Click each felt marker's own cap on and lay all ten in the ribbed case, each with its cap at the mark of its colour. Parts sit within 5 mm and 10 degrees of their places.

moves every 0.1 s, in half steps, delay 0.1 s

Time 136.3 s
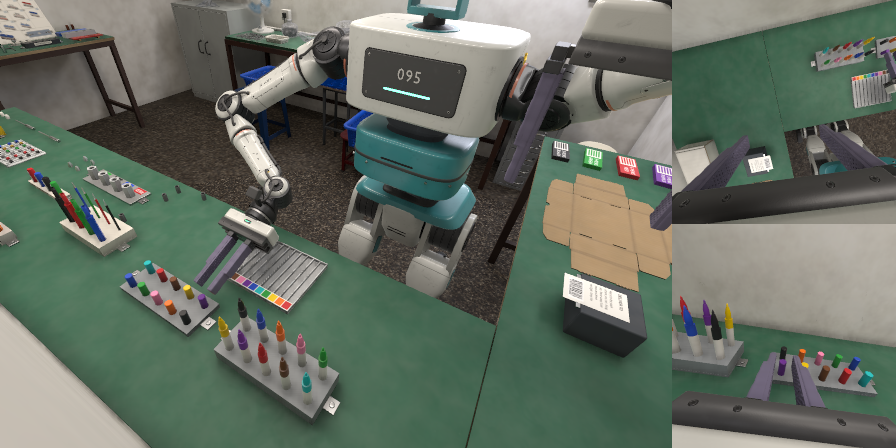C540 R436635353451534420414500552029e433587468 L567549319500600500418500557128e635507340

R490526483
R491530484
R496526491
R498516497 L500500500
hold
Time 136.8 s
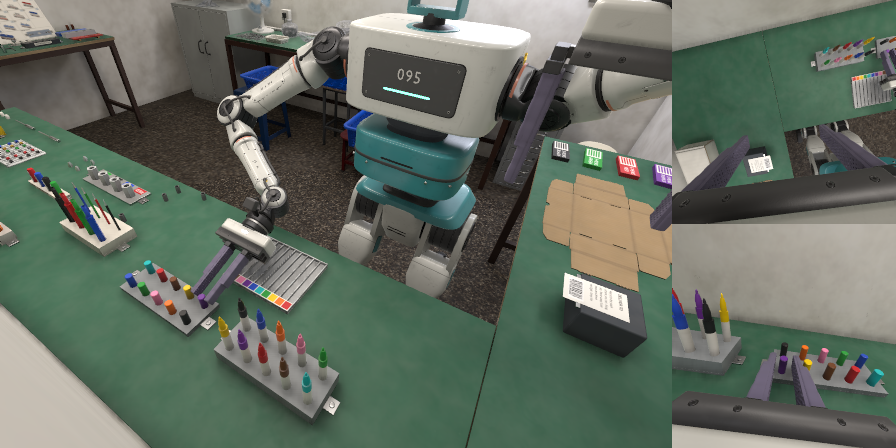C540 R434641350451534420415500552029e435590466 L567549319500600500418500557128e635507340

hold
R500500500500500500471
hold
hold
hold
hold
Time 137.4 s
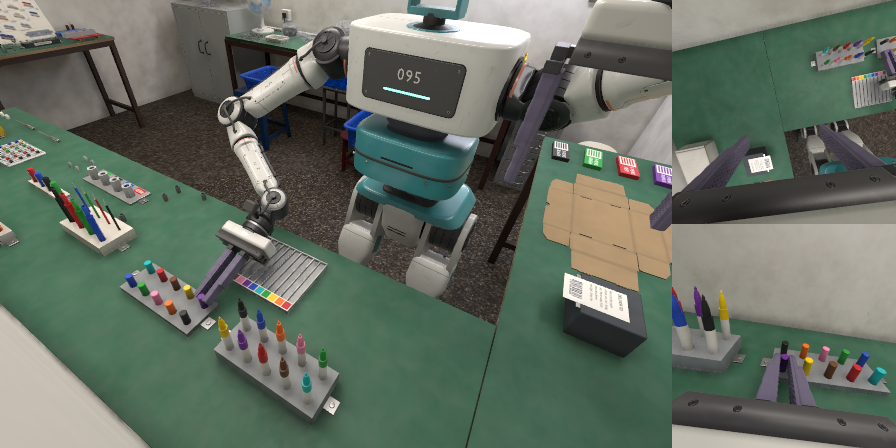C540 R434642350451534420414500552014e435590466 L567549318500600500418500557128e635507340

hold
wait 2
R502470499
R505438494
R519420479
R536418461
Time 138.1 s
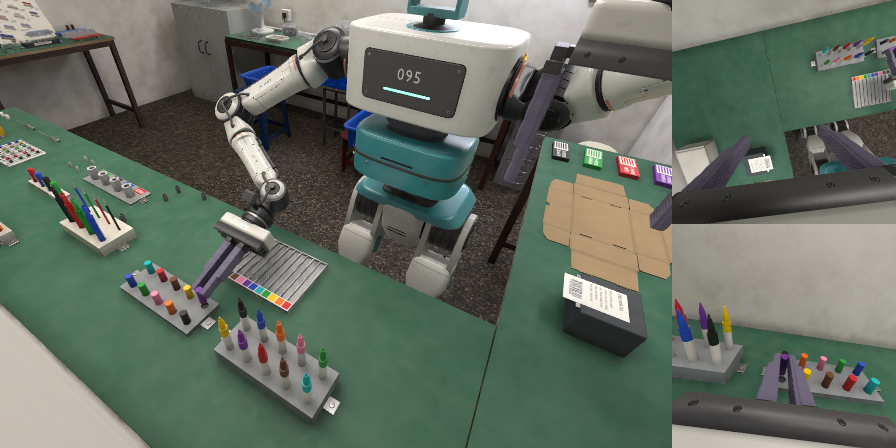C540 R435633349451534420415500552014e433588466 L567549319500600500418500557128e635507340

R550422446
R557428439e508498420
R560432436
R560436436
R562448432
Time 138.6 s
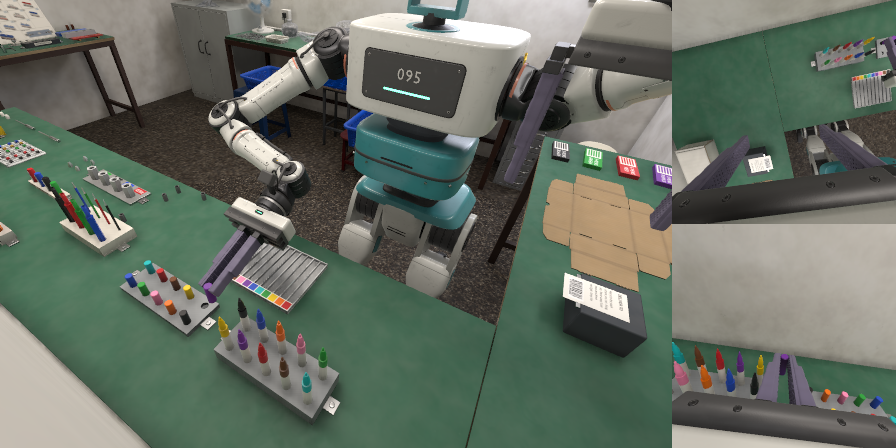C540 R450612333451534420415500552014e435587448 L567549319500600500418500557128e635507340

R565466433
R555490443
R541508458
R522508476499498498500
hold
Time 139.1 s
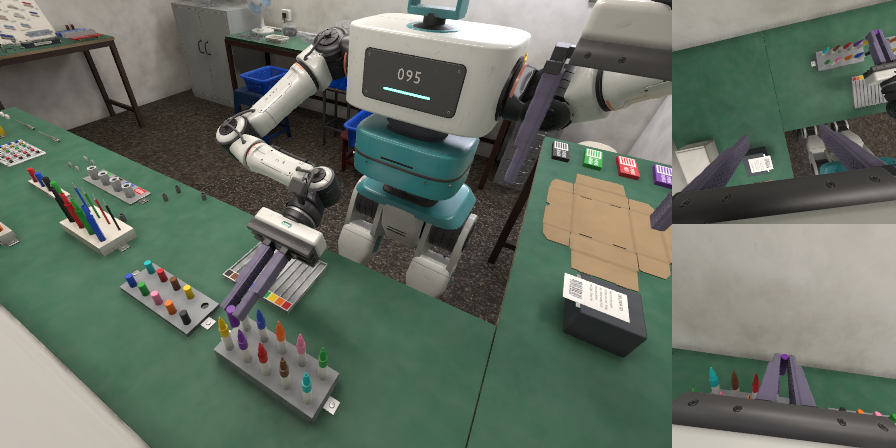C540 R464608318451534420415500552014e445588428 L567549318500600500418500557128e635507340

hold
hold
R501518502
R501534502
R500540500
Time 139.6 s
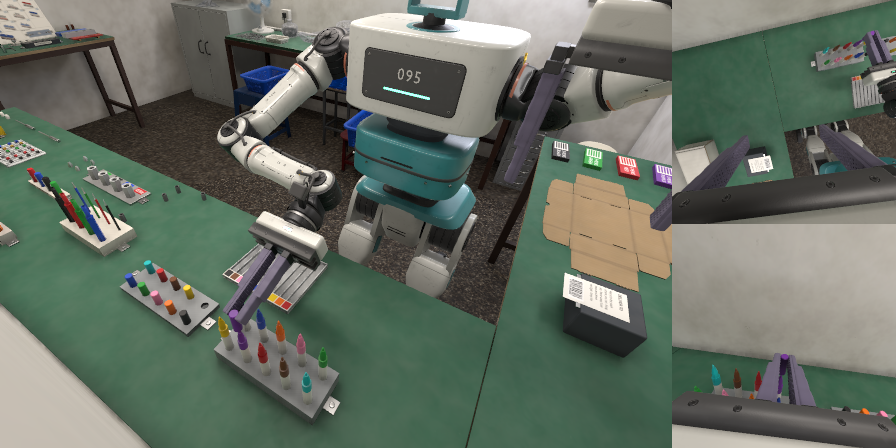C540 R464610318452534420414500552014e445589427 L567549319500600500418500557128e635507340

R500540500
R501538502502500499500
R501540504505500496500
R501540504508500497500
R502554509512500493500
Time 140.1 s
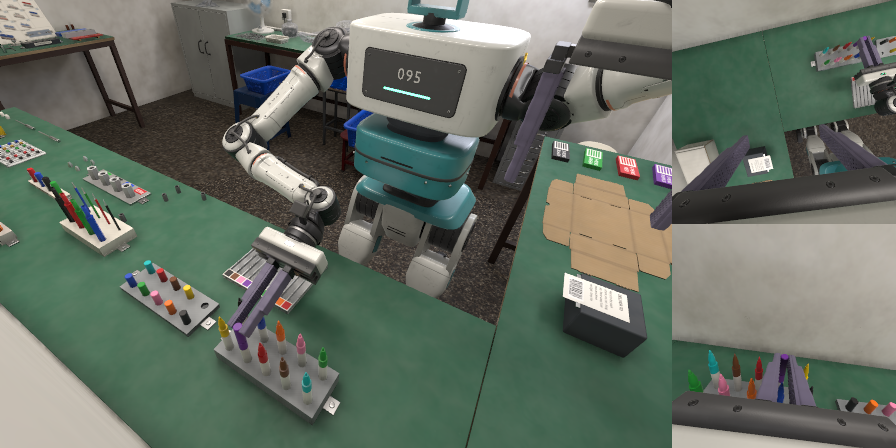C540 R464618318452534419414501552014e447593429 L568549319500600500418500557128e635507340

R502556509514500492500
hold
R500554507
L496502495
R500548507
R500526503509500496500
R499494498503500500500
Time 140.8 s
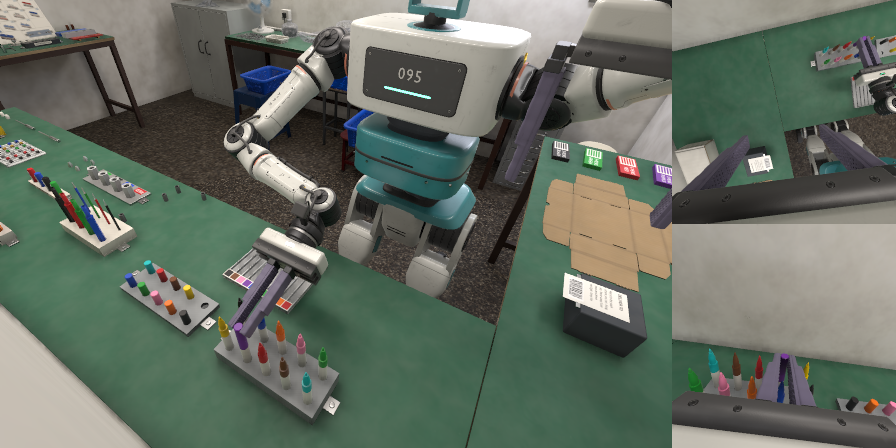C540 R464619318452534419414501552014e448593429 L568549319499600500418500557128e635508340

R499454498
R499408498500500500500
R500392500
R498398501502500499500e483452477
R497412510510502493500
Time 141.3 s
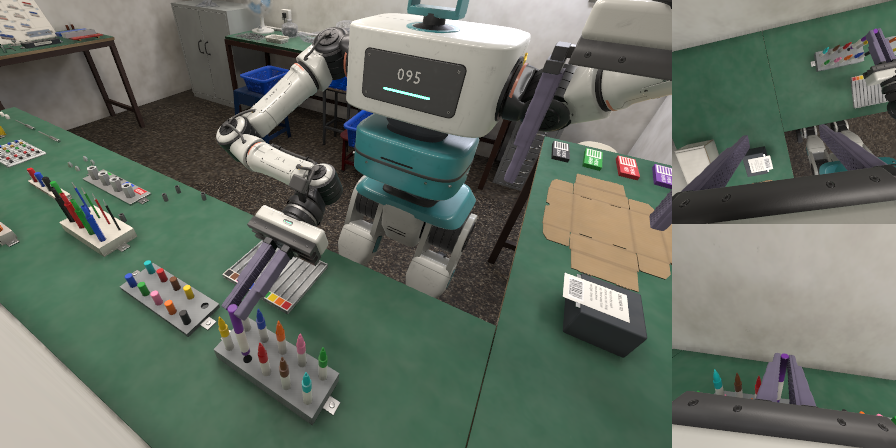C540 R464603318452534420414500551014e445587426 L567549319500600500418500557128e635507340

R495430521519502489500
R496458528527500485500
R495486531530500483500
R495504534531500482500
R495512534531500482500
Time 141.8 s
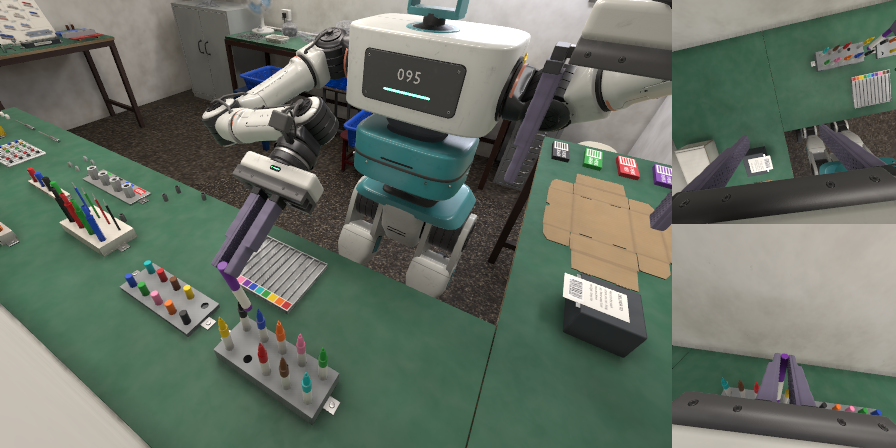C540 R463587324456554428414500552014e441575422 L567549319500600500418500557128e635508340

R495516534530500480500
R495520534532500479500
R493526538533502481500
R494530539531500482500
R495536541531500482500e492490506
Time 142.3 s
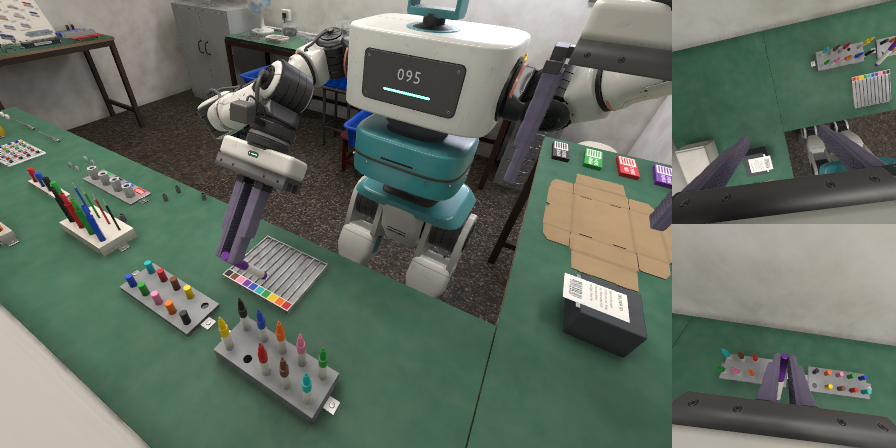C540 R461592334469580448414500552014e440571421 L567549319500600500418500557128e635508340

R493542545531500482500e487482509
R493550548531500482500e480478520
R493556548530500480500e478476524
R491566551530502480500e482488523
R490574557530500480500e489510523
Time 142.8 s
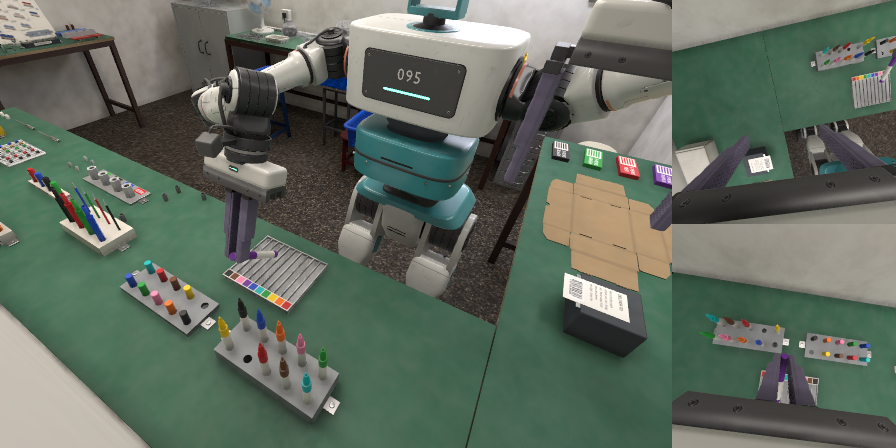C540 R460605346485595475414500551014e436566425 L567549319500600500418500557128e635508340

R492580560533500481500
R491584561531500482500
R491584559530500483500
R491578556530500483500
R491564546524500485500
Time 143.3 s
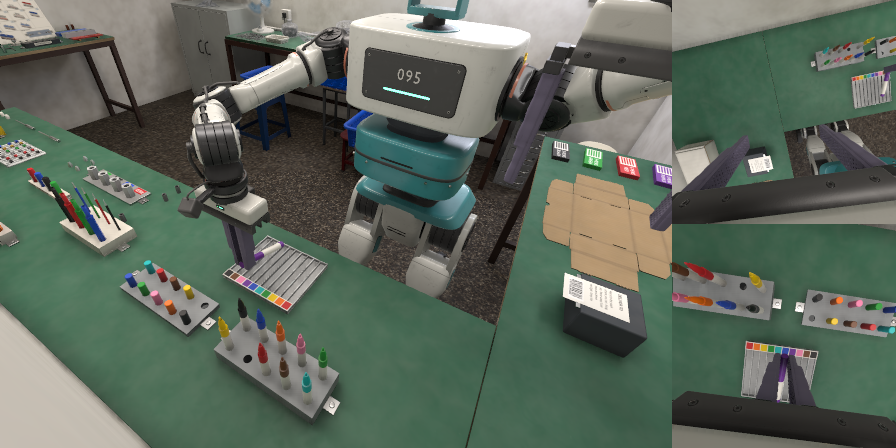C540 R457627362502600504414500552014e435573430 L567549318500600500418500557128e635508340

R495546534517500490500
R496524518
hold
R500500500
hold
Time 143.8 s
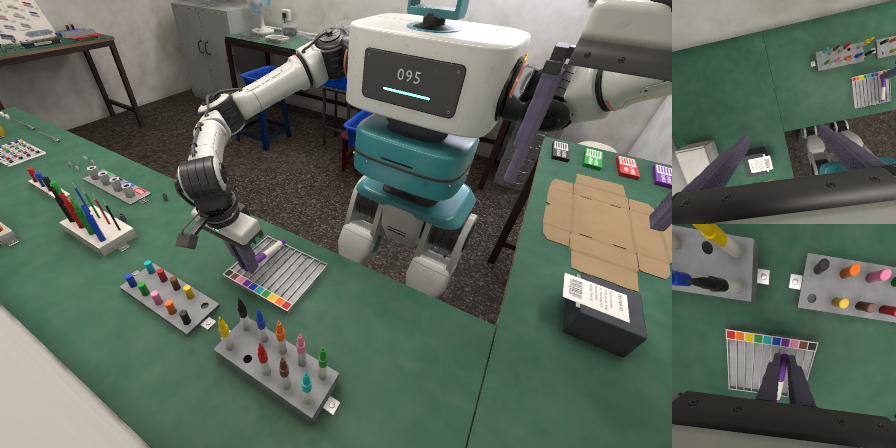C540 R456637370510598517414500552014e436577432 L567549318500600500418500557128e635508340

R500502500502500499500
R500516500505500496500
R501530502506500495500
R502534503509500496500
R502530503508500497500
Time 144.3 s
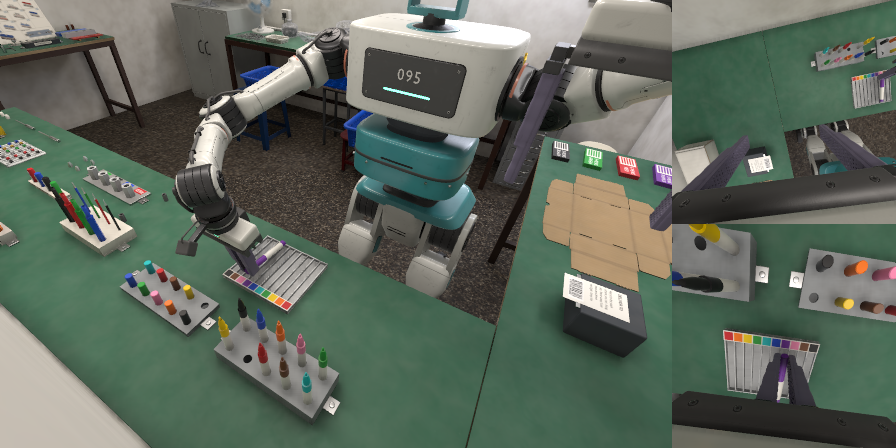C540 R456641370513597520414500552014e437578431 L567549318500600500418500557128e635508340

R502522506503500498500
R503512508502500499510
R504504505502500499507
hold
hold
